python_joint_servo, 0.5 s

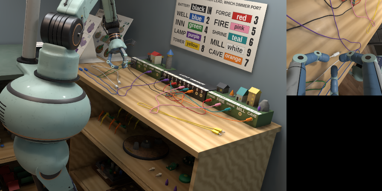R joints -45 50 84 151 -72 33, 407 267 72, 0 -58 -82, -88 -40 28, 27, tips 0 -22 132, 19 10 133, -19 11 133. Torso joints 311. Base. Camera -437 -1158 539, 54 77 -34, 84 -54 11
arm.servo_j([-0.778, 0.865, 1.463, 2.632, -1.263, 0.570])
arm.gripper.move(0.027)
arm.move_thumb(0.000, -0.022, 0.132)
arm.move_index(0.019, 0.010, 0.133)
arm.move_middle(-0.019, 0.011, 0.133)
torso.move(0.311)
base.move(0.000, 0.000, 0.000)

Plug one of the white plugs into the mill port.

arm.servo_j([-0.719, 0.943, 1.392, 2.767, -1.310, 0.733])
arm.move_thumb(0.000, -0.021, 0.132)
